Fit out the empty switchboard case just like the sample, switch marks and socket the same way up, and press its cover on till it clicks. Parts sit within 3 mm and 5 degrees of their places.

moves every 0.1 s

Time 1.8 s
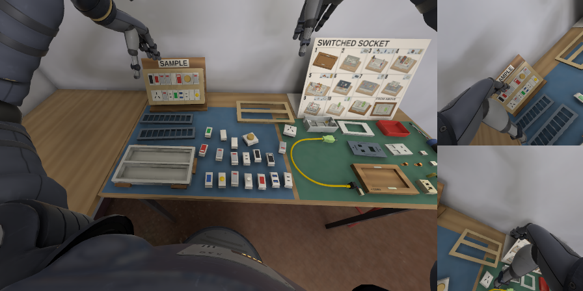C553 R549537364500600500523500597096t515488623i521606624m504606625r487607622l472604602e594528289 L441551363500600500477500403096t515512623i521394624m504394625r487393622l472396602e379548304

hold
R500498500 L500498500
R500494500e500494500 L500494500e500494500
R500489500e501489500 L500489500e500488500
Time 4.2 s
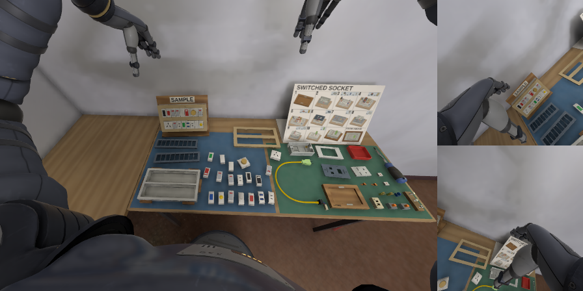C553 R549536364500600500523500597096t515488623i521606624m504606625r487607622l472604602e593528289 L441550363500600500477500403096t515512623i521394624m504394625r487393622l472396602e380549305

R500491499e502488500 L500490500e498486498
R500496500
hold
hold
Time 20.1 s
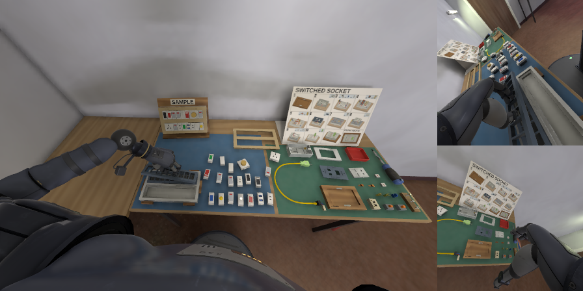C553 R626577280500600500546500589096t515488623i521606624m504606625r487607622l472604602e620549180 L441644322500600500400500504020t515468623i524433626m506434624r490457556l478458551e367585267

Le515533486
Le517534486
L499502487503499499500e508520474
L498505470507498497500e493498457
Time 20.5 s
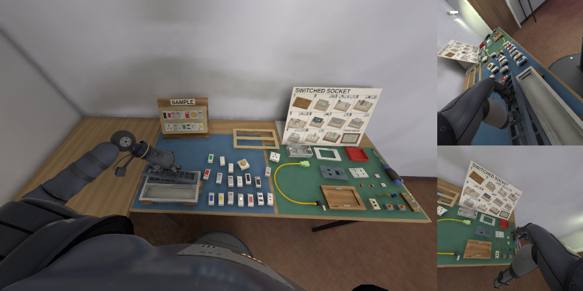C553 R626577280500600500546500589096t515488623i521606624m504606625r487607622l472604602e620549179 L441644320501600501400501503020t515468623i524433626m506434624r490457556l478458551e372597258

L498507463509497496500e490489449
L498508467509497495500
L498510476509498495500
L498512484508498496500
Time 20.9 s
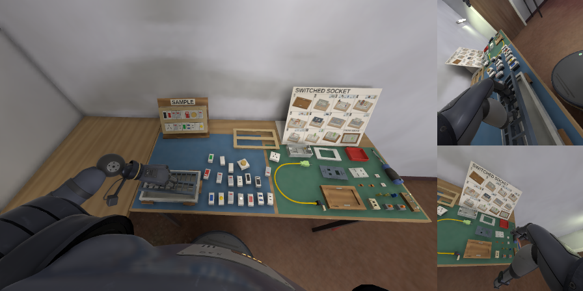C553 R626577280500600500546500589096t515488623i521606624m504606625r487607622l472604602e620549180 L441648307508599515400508500020t515468623i524433626m506434624r490457556l478458551e371595238

L499512490507498496500
L499511494506498497500e514509475
L500510497e512510484
L500509499
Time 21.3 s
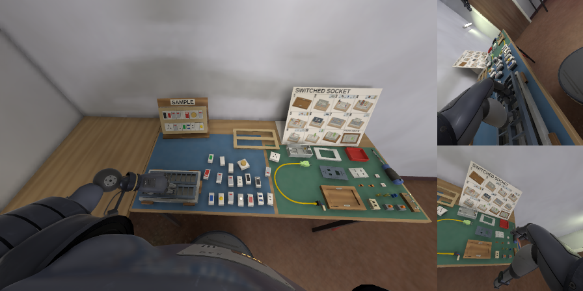C553 R626577280500600500546500589096t515488623i521606624m504606625r487607622l472604602e620549180 L440653305511597523401512498020t515468623i524433626m506434624r490457556l478458551e376598227

L502507500499500500500
L504504501499500499500
L504502500500500498500i497517494m499507498
L503502500500500496500
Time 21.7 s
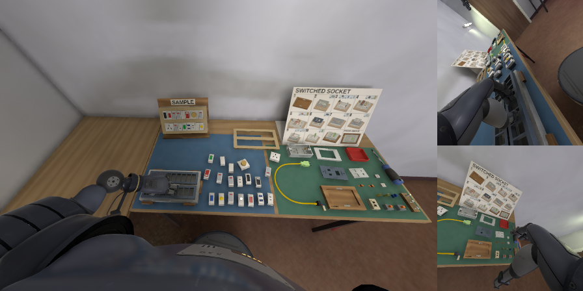C553 R626577280500600500546500589096t515488623i521606624m504606625r487607622l472604602e621549180 L441655304512597523401513498020t515470624i524435625m506436624r490457556l478458551e377599227

L502502502
L502501505501500498500
L502502504505500499500
L502503500510500499500
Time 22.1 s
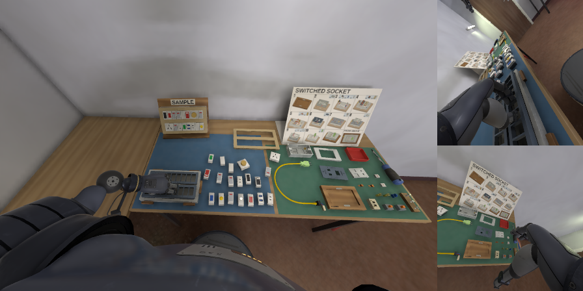C553 R626577280500600500546500589096t515488623i521606624m504606625r487607622l472604602e621549180 L441656305515596525401516498020t515470624i524435625m506436624r490457556l478458551e378600226

L502504497509499500500
L502505497
hold
L501503500
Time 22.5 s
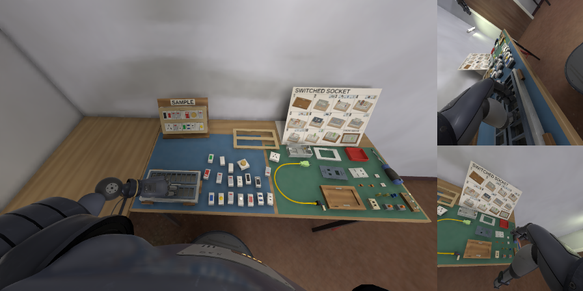C553 R626577280500600500546500589096t515488623i521606624m504606625r487607622l472604602e620549180 L440657305515593533401516499020t515470624i524435625m505435624r490457556l478458551e380600221

hold
hold
L502502501t503482495i498510497m500504499
L502501501t501496499i500502500m500501500
